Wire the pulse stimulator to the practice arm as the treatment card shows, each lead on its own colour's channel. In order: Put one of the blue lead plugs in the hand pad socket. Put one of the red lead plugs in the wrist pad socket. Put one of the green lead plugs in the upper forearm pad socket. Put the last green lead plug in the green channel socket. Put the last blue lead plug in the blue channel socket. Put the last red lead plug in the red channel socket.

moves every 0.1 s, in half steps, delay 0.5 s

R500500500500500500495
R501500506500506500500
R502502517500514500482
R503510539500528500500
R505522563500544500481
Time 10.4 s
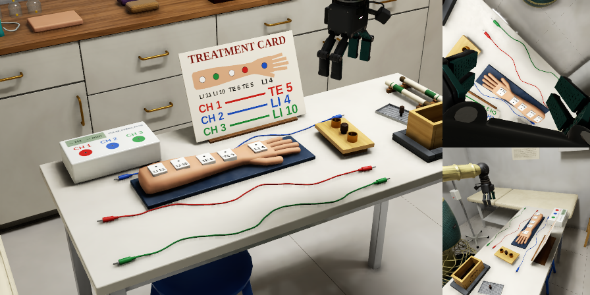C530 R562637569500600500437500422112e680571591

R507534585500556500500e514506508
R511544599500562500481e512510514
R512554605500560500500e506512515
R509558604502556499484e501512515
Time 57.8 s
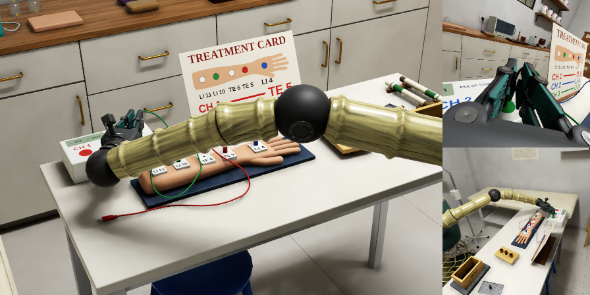C530 R437689612519500598598500481010e535644528

R501522502
R500524500
R500526500
R500526500
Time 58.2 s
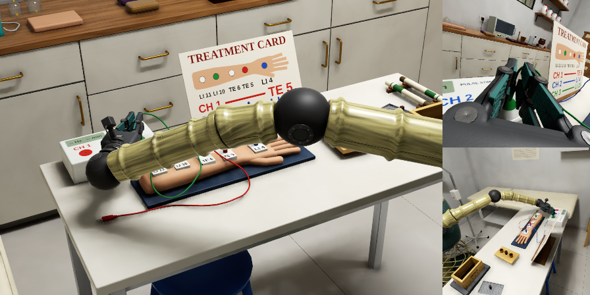C530 R437690612519500598598501481010e534645528

R500524500
R499518498
hold
hold
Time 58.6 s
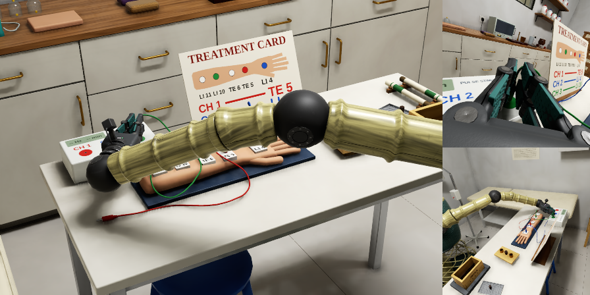C530 R438692612519499598598501481010e534647528

R499506498
R499498498
R499496498
R499496498497500499516
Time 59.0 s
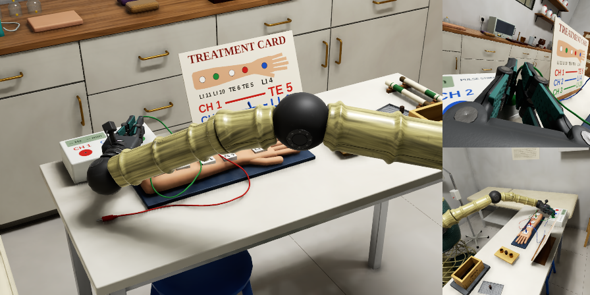C530 R438693612519499598598501481010e534647528

R499496498500500500500
hold
hold
R503500501
hold
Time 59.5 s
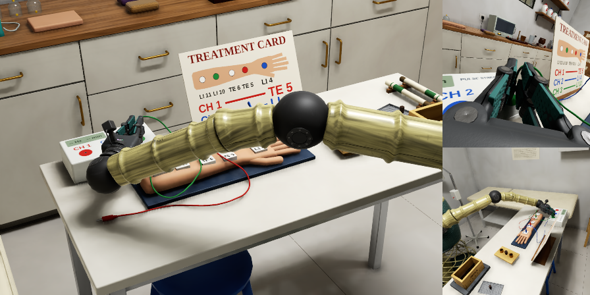C530 R437693612519500598598500481013e534647528

hold
hold
hold
hold
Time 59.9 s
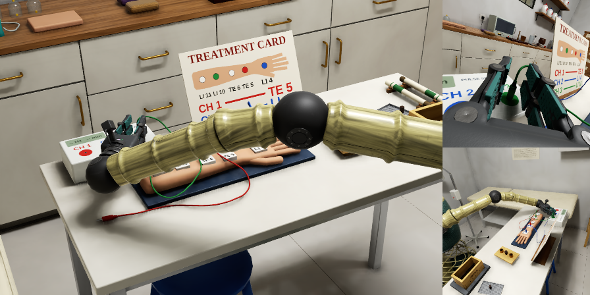C530 R437693612519500598598500481027e534646528

hold
R501498497
R500498496
R498498496
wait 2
R500498491492500502500
R497498481481500503500
R495494466467500507500
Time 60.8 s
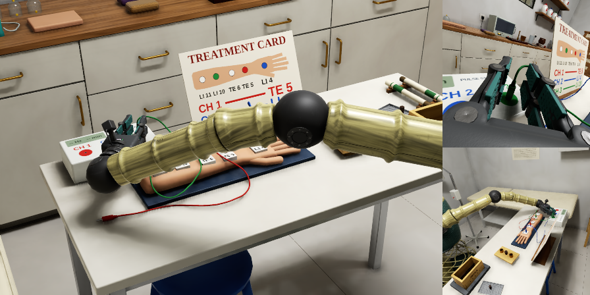C530 R437692612519500598598500481027e534646528

R496492455453502510503e520436521
R501478447443506513500
R512466450438512516504
R534456470439520517500
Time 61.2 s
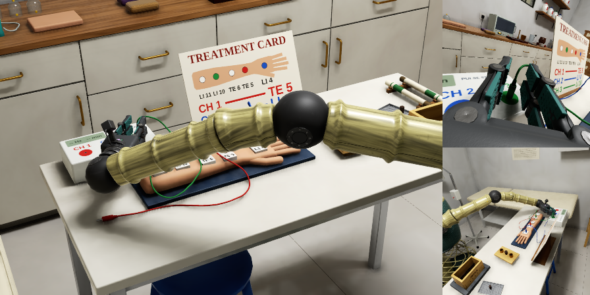C530 R437693610519504598598500481027e535644528

R555452497443526517500
R576462531447532520500
R586482553450534521500
R587510567452536524500e579450632
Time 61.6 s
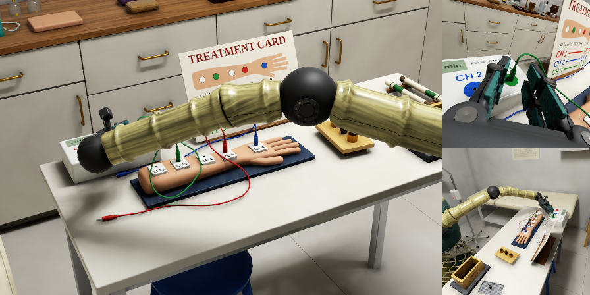C530 R437690600520540589598501478031e540629533

R579534569453538526500
R569558565453540530500
R558572557457540535500
R546574543462538534500
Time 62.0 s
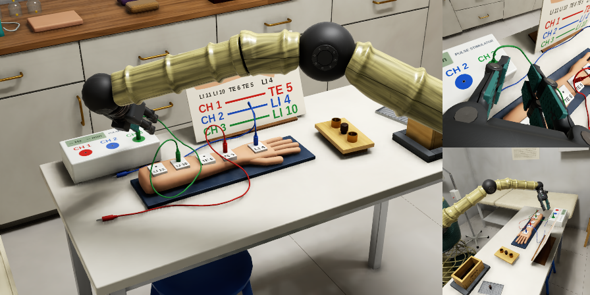C530 R450681602526575561591502459032e553611552

R530570529467534532500
R516552516477524524500
R507532505487516514500
R502514499495508507500
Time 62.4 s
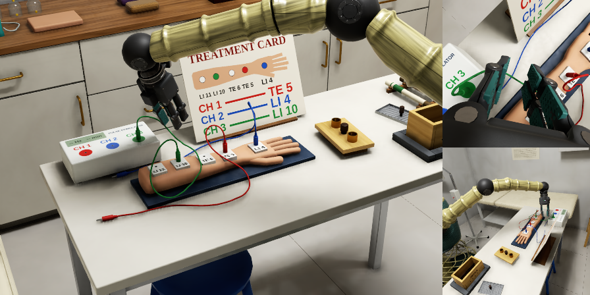C530 R465690615519595525576501435032e571607580

R502504499
hold
hold
R502510499500496500496
